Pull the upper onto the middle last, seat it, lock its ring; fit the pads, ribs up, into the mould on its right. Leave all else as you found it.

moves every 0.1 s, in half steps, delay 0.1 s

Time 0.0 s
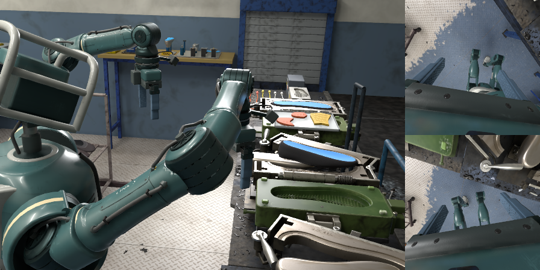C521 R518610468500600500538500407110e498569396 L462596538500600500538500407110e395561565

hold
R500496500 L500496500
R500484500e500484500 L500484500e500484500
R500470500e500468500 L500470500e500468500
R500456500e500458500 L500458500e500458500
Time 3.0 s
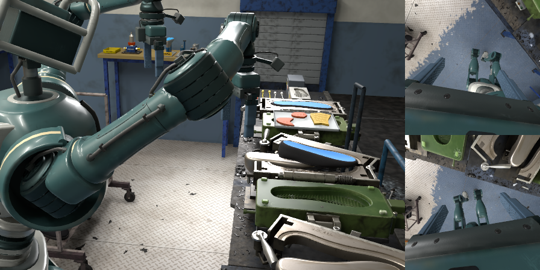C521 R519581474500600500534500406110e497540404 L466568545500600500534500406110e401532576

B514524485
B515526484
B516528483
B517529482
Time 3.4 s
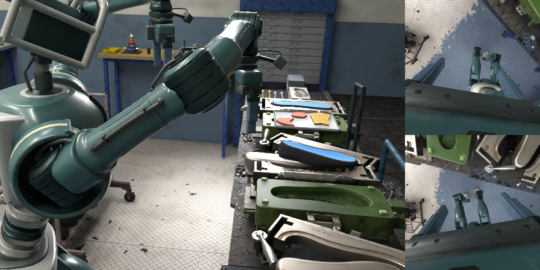C521 R522581481500600500530500404110e496540412 L473568555500600500530500405110e409532589

B518531481
B520533479
B520535478
B521535478
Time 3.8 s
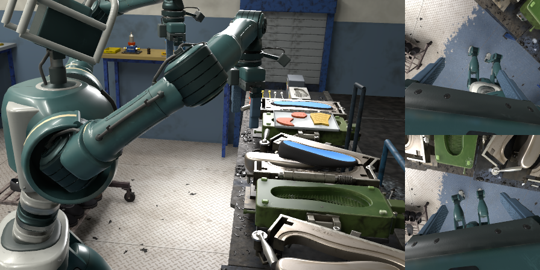C521 R526581489500600500524500403110e496540423 L481568566500600500524500403110e420532605

B522537477
B522537477
B522538477
B523539476
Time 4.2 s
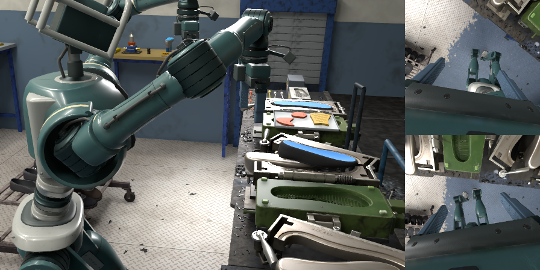C521 R532581499500600500517500401110e497540435 L492568579500600500517500402110e434532622

B523540475
B523539476
B523539476
B523538476
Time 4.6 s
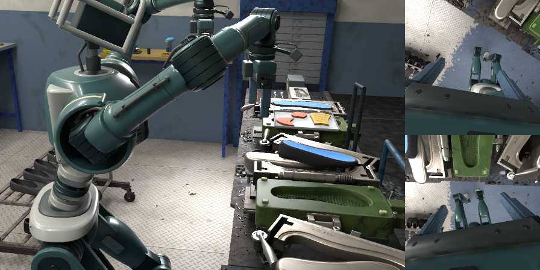C521 R538581509500600500510500400110e498540448 L504568592500600500510500401110e450532639

B523539476
B522538477
B522537477
B521536477
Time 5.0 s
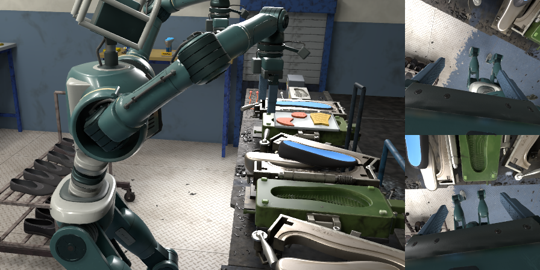C521 R545581519500600500502500400110e501540460 L517568604500600500503500400110e466532654

B520535478
B520534479
B519533480
B518532480
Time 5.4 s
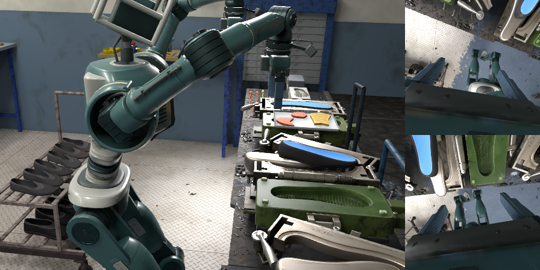C521 R551581527500600500496500400110e504540471 L529568613500600500496500400110e482532667

B517530481
B516527483
B515525485
B514523486
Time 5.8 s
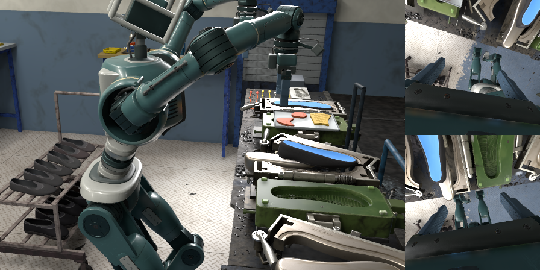C521 R557581533500600500490500400110e507540480 L540568620500600500491500400110e495532677

B512521487
B511519488
B509517489
B508515491
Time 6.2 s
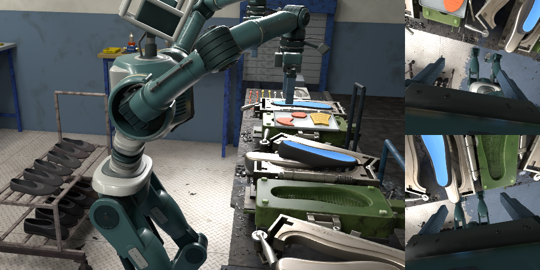C521 R562581537500600500486500401110e509540486 L548568625500600500487500401110e505532683

B507512493
B505509495
B503506496
B502503498
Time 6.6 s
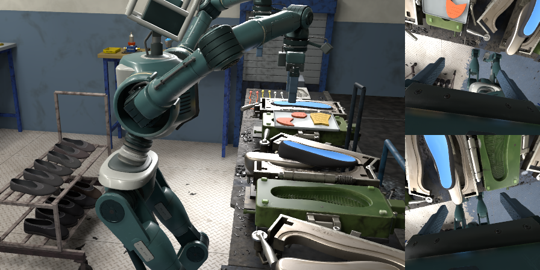C521 R564581539500600500484500401110e510540489 L552568628500600500485500401110e509532686

hold
hold
hold
hold
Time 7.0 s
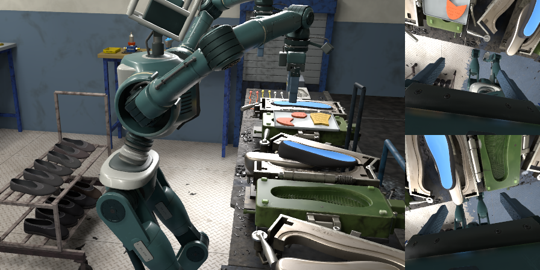C521 R564581539500600500484500401110e510540489 L553568628500600500485500401110e509532686

hold
hold
hold
L500500506500498500500
L501500513501496498500
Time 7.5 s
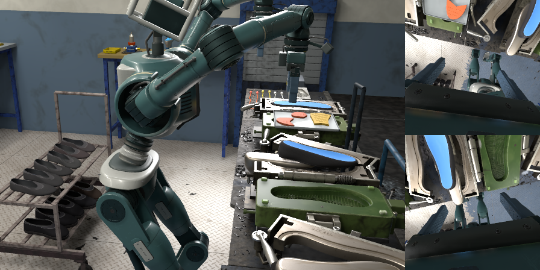C521 R564581539500600500484500401110e510540489 L553568628500600500485500401110e509532686

L501498520501494496500e482498508
L501498526500490496500e474498512
L498498533500488496500e471500515
L499500542500486496500e468502518
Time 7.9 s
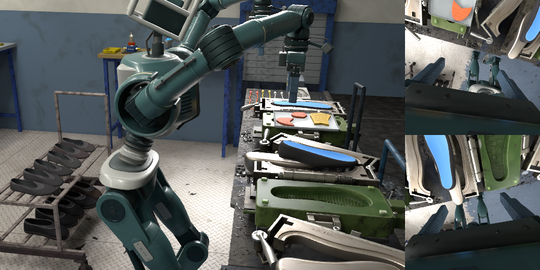C521 R564581539500600500484500401110e510540489 L553567634503600500492501400110e505532689

L500500547500486496500e464506523
L496502552498484495500e461508524
L494504556498482495500e456512526
L493506559496480494500e453516529
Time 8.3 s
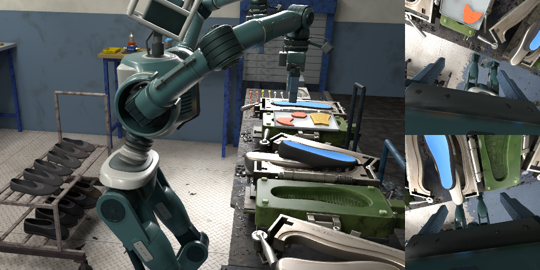C521 R564581539500600500484500401110e510540489 L553568645507600499504499400110e496534694

L490510562494480493500e450522531
L487516563493480495500e450526531
L486520561492482497500e453530529
L485526556491484497500e454536532
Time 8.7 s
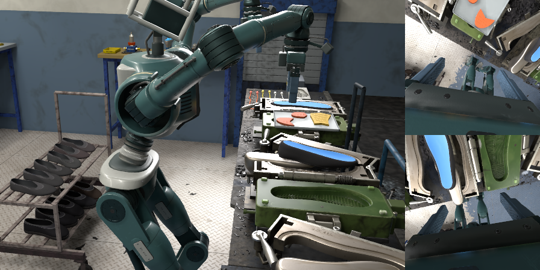C521 R564581539500600500484500401110e510540489 L550571658511599495519493402110e486540702

L485532552488484498500e456544533
L483538547485486499500e459548530
L485542539485488499500e464552529
L487546529485492499500e473554526
